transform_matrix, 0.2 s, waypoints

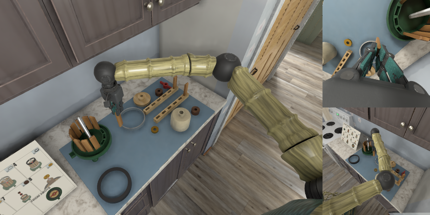R 862 -76 223, -1 -1 -100, 93 36 -1, 9. Base. Camera 336 187 923, 42 -46 -78, -74 -68 0
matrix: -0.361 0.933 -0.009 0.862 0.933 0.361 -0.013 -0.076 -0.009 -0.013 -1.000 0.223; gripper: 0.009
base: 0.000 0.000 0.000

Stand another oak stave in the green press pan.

matrix: -0.409 0.912 0.000 0.862 0.912 0.409 -0.015 -0.026 -0.014 -0.006 -1.000 0.223; gripper: 0.000
